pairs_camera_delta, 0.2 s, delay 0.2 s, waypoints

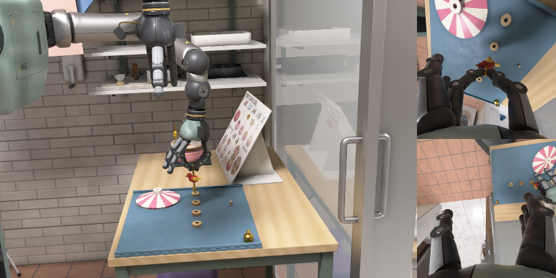R -104 -120 993, 4 96 27, -2 -27 96, 126, tips 0 -75 145, 23 74 147, 0 74 147, -23 74 147. L -46 82 1365, -6 97 23, 94 -3 35, 1, tips 0 9 144, 23 -82 144, 0 -9 146, -23 -79 144. Base. Camera 591, -4 -96 -27

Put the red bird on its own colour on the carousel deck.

R: position x=+0 y=+1 z=+1 rotation rx=-0.1 ry=+0.0 rz=+0.0 | L: position x=-9 y=-33 z=+86 rotation rx=-1.9 ry=-30.4 rz=-8.5 grip=-1 thumb thumb_x=+0 thumb_y=-7 thumb_z=-3 index index_x=+0 index_y=+4 index_z=+1 middle middle_x=+0 middle_y=+9 middle_z=-4 ring ring_x=+0 ring_y=+1 ring_z=+1 | base forward=+0 left=+0 turn_left=+0.0
